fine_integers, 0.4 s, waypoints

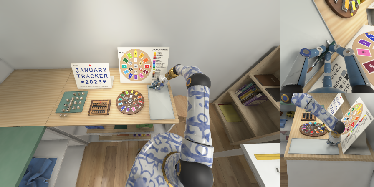R 580 291 25, -26 58 -77, 63 71 32, 9, tips 0 -13 146, 12 7 146, -9 7 146. Base. Camera 6 179 745, 52 22 -82, 39 -92 0
57964,29062,2539,-7961,-24629,-6954,924,0,-1259,14620,1205,667,14639,-937,667,14625,0,0,0

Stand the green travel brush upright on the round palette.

57880,29068,4023,-7962,-24628,-6951,0,0,-243,14107,189,52,14127,46,-198,14001,11,26,-1
